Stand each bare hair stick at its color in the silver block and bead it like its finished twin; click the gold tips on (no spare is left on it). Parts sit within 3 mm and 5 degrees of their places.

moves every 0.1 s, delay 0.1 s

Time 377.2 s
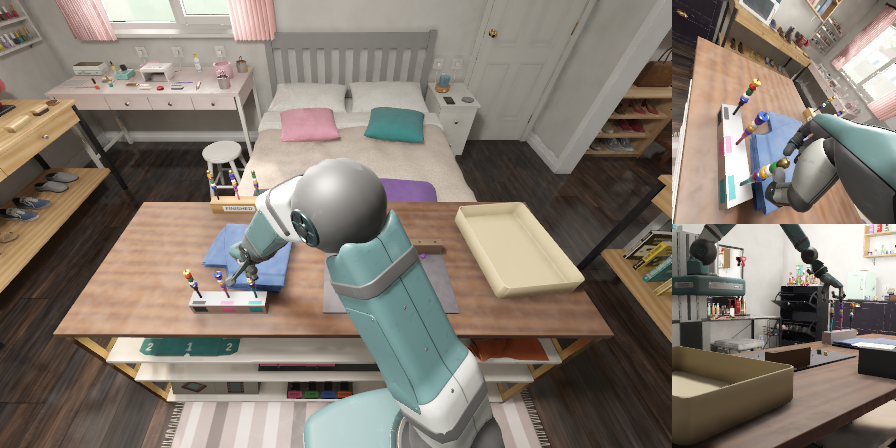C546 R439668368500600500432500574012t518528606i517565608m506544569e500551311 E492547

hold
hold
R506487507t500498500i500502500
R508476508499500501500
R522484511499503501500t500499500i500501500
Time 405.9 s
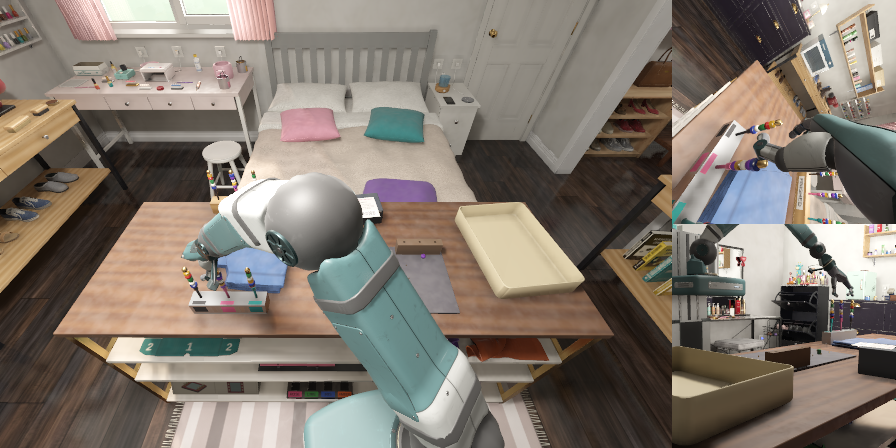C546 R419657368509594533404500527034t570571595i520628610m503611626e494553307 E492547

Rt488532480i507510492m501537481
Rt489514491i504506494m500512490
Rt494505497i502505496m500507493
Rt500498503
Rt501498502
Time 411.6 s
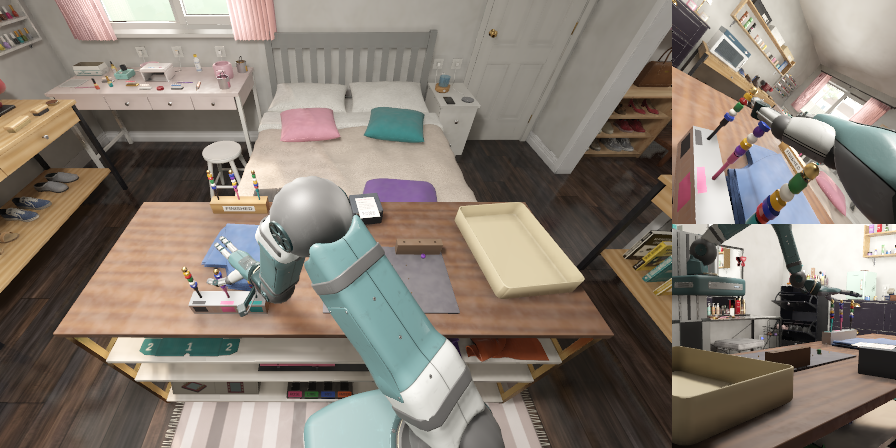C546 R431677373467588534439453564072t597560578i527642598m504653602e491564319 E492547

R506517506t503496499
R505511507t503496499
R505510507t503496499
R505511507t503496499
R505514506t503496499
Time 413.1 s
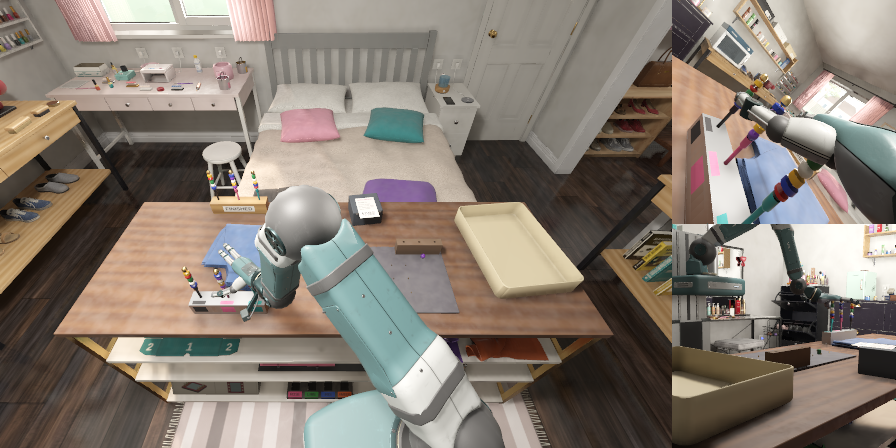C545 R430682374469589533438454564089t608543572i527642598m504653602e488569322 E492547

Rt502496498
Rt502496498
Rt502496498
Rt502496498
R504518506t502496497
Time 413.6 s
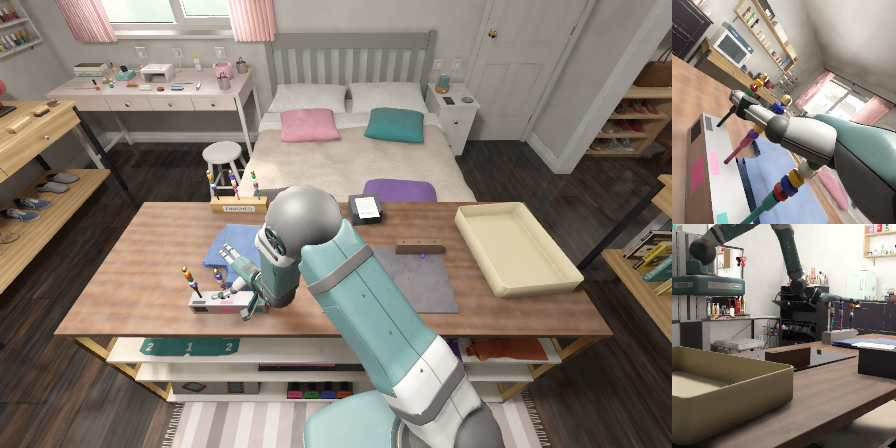C545 R431682374469589533438455564095t610538569i527642598m504653602e488568322 E492547

R504514506t502496497
R504510506t502496497
R504506506t502496497
R504504506t502496497
R504503506
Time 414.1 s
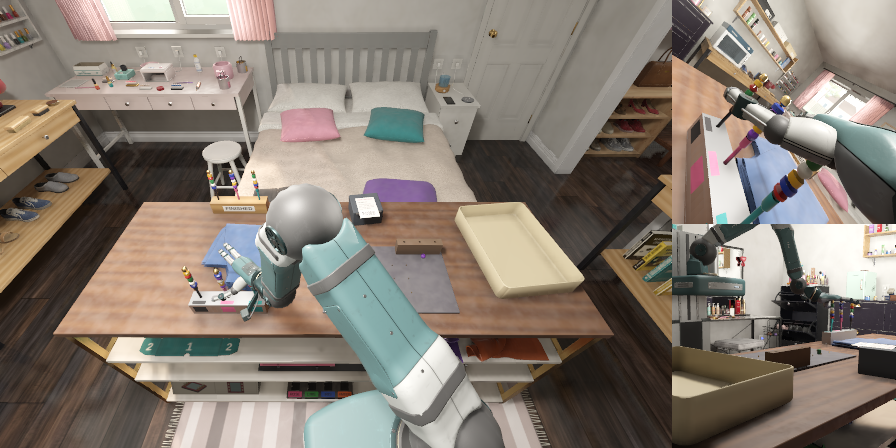C546 R431681373469589533438454564096t613532565i527642598m504653602e489568321 E492547

R504504506t501498498
R504508506t501499498
R505513506
R505517505
R505519505t500501499
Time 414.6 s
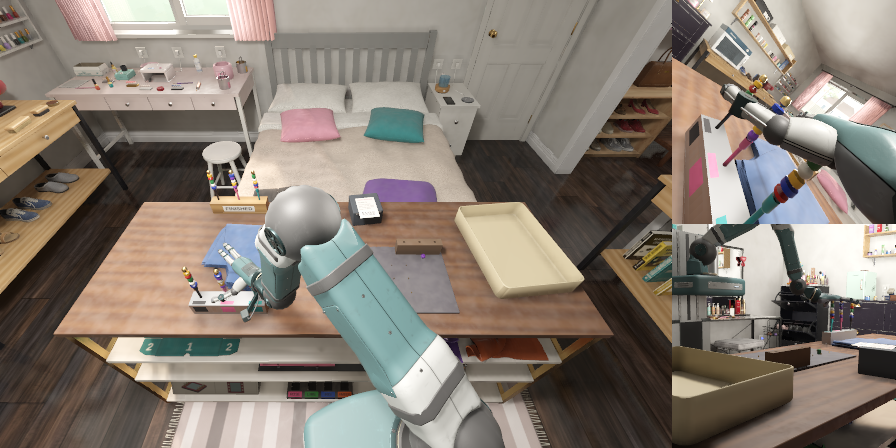C545 R430682374468588534439453564096t615530562i527642598m504653602e488569322 E492547

R505520506t500501499
hold
Rt500500499
Rt500500499
Rt500499499
R504522506t500499499
R504523506t500500499
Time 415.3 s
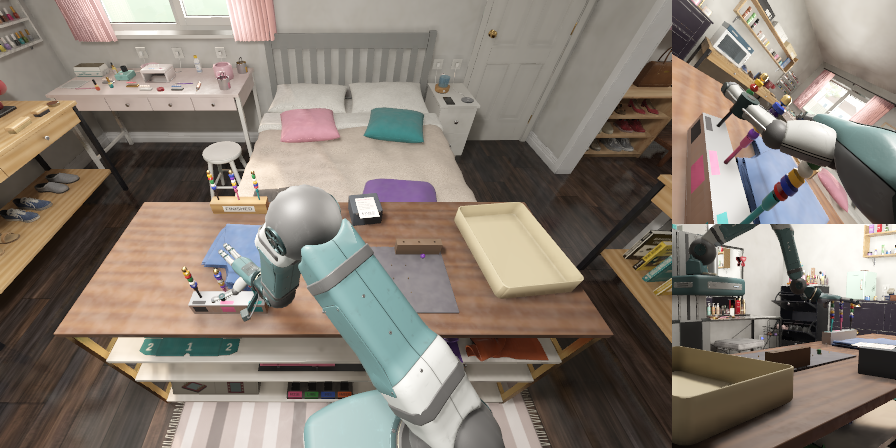C545 R430682374469589533438455564096t615530560i527642598m504653602e488568322 E492547

R504524505t500501499
R504525506t500502500
Rt500502500
hold
Rt500500499
R503525505
R503523505
R503518506t500501499
R503512506
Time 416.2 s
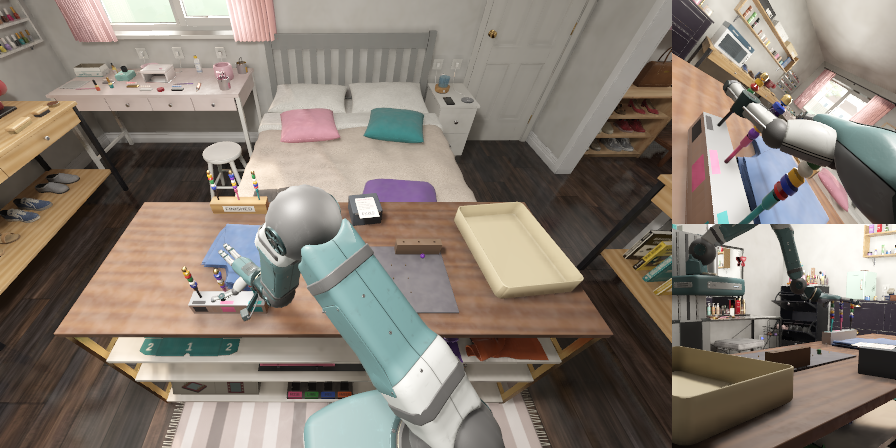C545 R431682374470590533438456564096t615532559i527642598m504653602e488568322 E492547

R504507506
R504504506t500501499
R504503506
R504504506
R505510506t500501499
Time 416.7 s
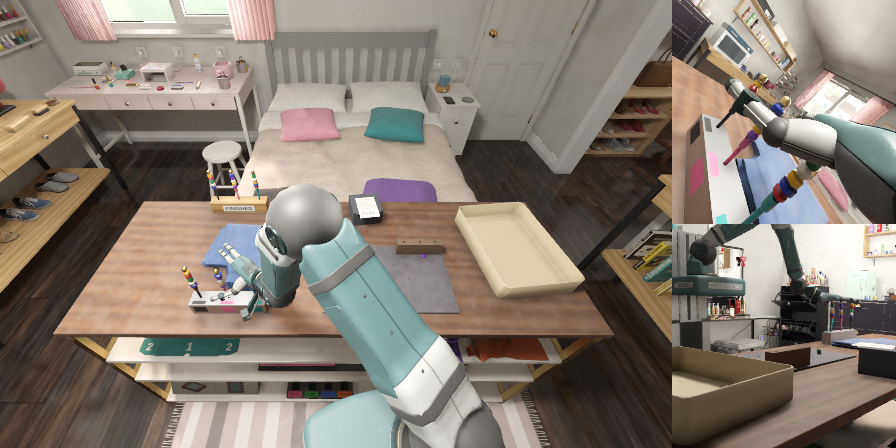C546 R431681373469589533438454564096t615533557i527642598m504653602e489568321 E492547

R505516506
R505521506
R505525506t500501499
R505526506
Rt501500499
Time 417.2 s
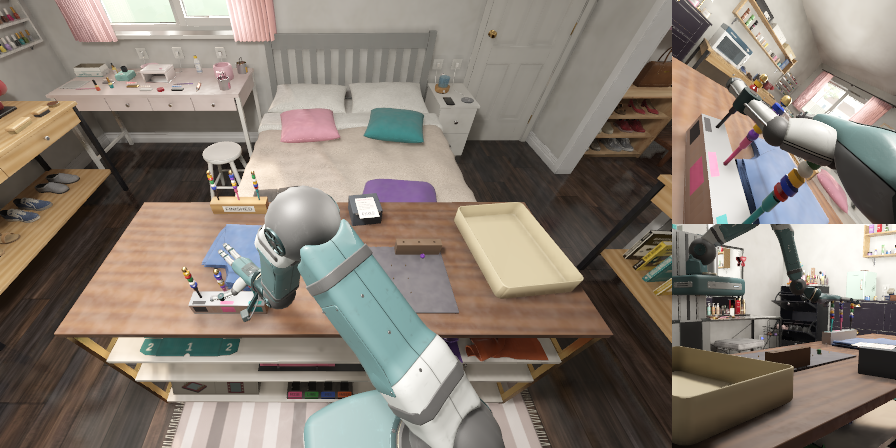C545 R430682374468589534438454564096t615535556i527642598m504653602e488569323 E492547

R504525506t501500499
Rt501499499
R504522506t501498498
R504517507t501499498
R504511507
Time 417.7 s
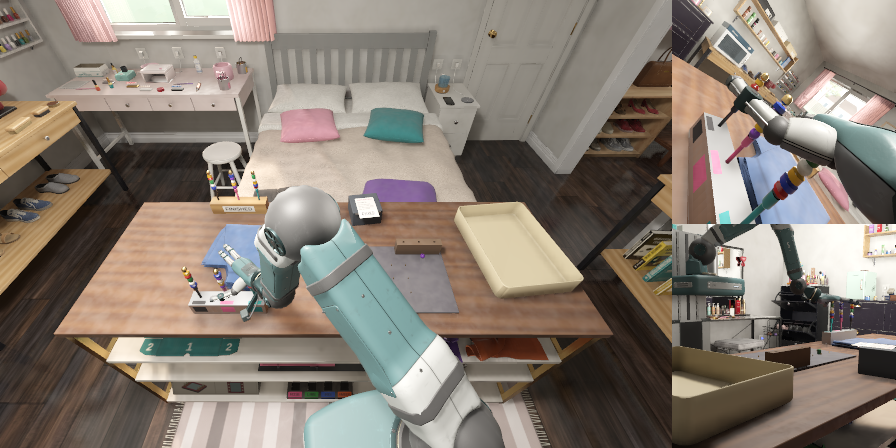C545 R430682374469589532438455565096t616534554i527642598m504653602e488568322 E492547

R504505507
R505501508t500501499
R506501508
hold
Rt500501499
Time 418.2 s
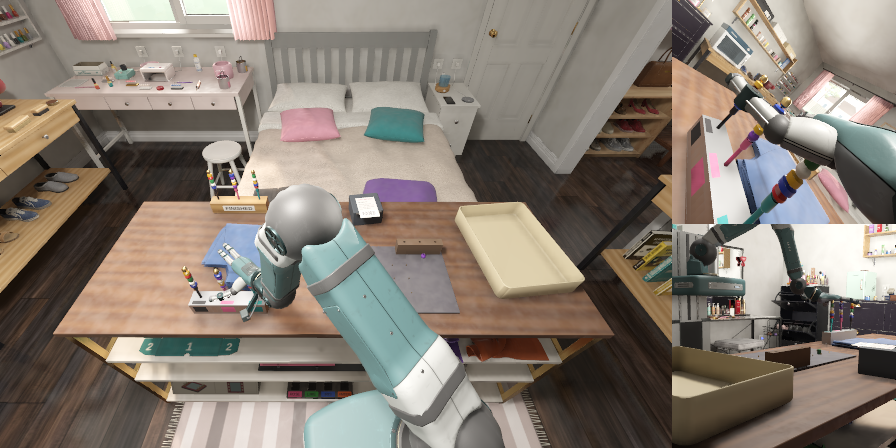C546 R431681373468589533439454564096t617534553i527642598m504653602e489568321 E492547

hold
Rt500501499
R504502507
R504501507t500501499
hold
R505500506t500501499
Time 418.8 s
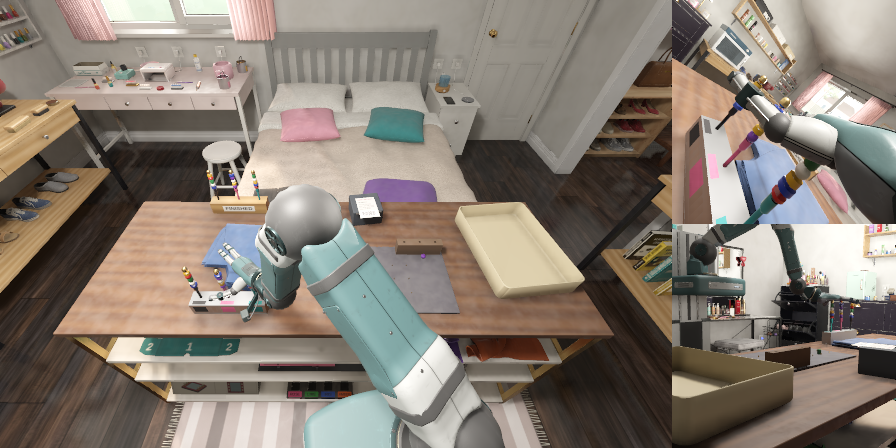C546 R431681373468588534439453564096t617536551i527642598m504653602e489568321 E492547

R505497506t500501499
R504491507
R503483507t500501499
R497479506500498500500
R482480506500496500500t500501499
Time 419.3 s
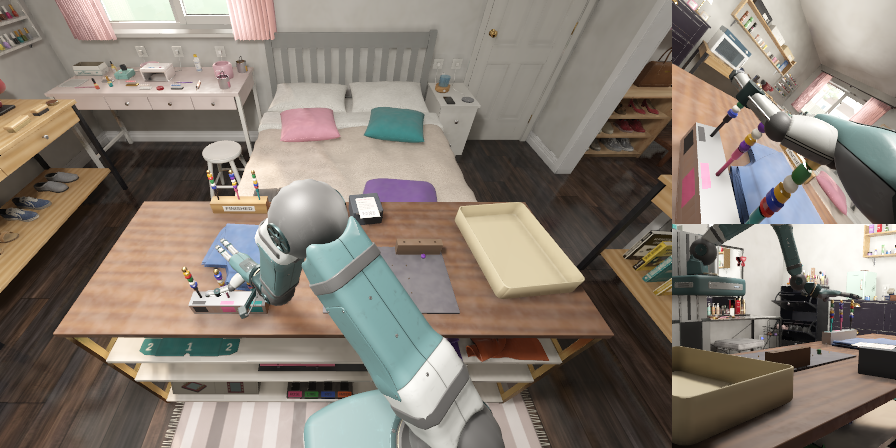C546 R429674373467588534438453563095t617537550i527642598m504653602e491563318 E492547

R470486506500495500500
R466492505499494500500t500501499
R469497504499495500500
R478499505500496501500
R487500506500497501500t500500499
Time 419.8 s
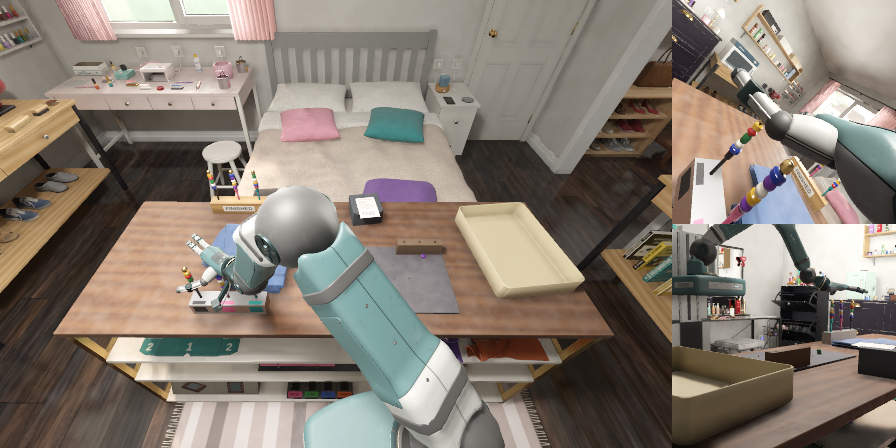C546 R412669372465588531433453558094t617538548i527642598m504653602e487564315 E492547

R494500507
R498501507
Rt500501499
hold
Rt501500499
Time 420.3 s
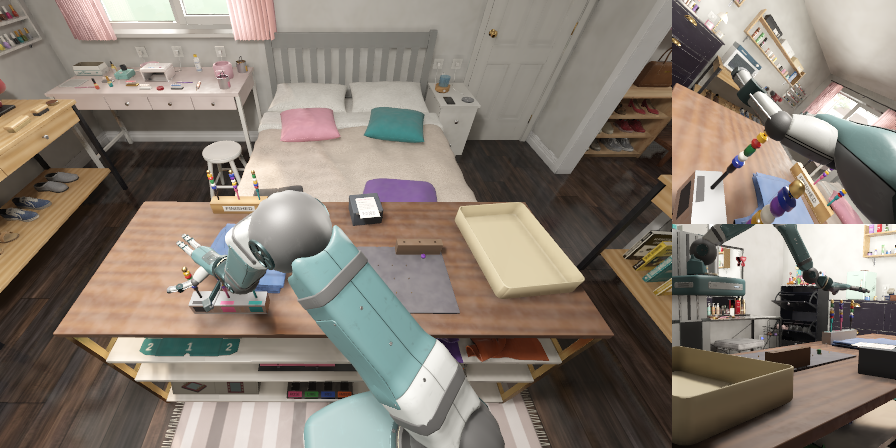C546 R408669371464588530433453557094t617539547i527642598m504653602e486565315 E492547

Rt501499499
R506505507t501499499
R507517506t501499498
R508527506
R507528507
R506523507t500500499
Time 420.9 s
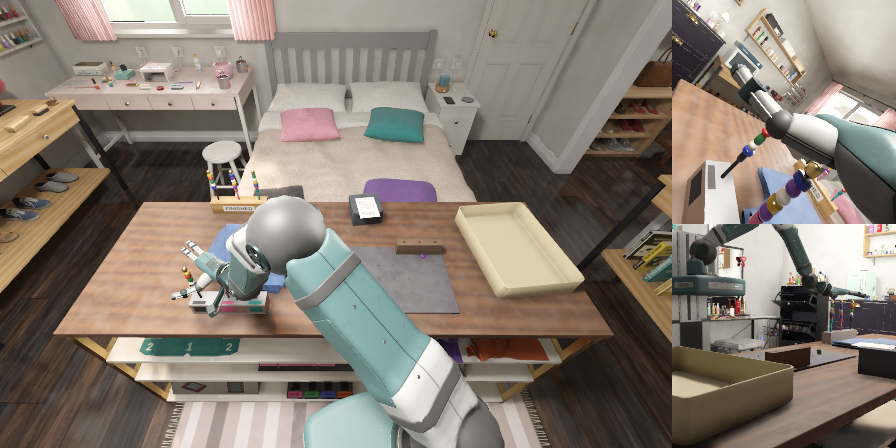C546 R409677371464588530433453557095t618537545i527642598m504653602e483570317 E492547

R506517507t500500499
R505512508
R505511508t500501499
R505513507
R505516507
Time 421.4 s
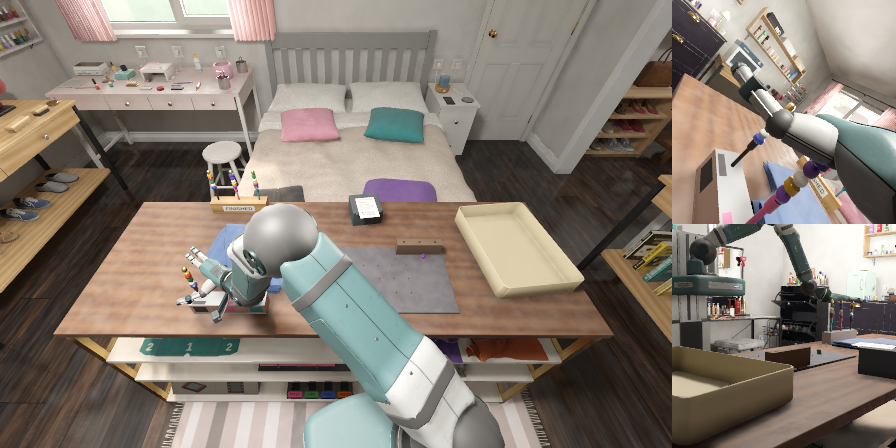C545 R409682371464588531433453557095t618538544i527642598m504653602e481574319 E492547

R504519507t500501499
R504521507
R504524507
Rt500500499
Rt500500499
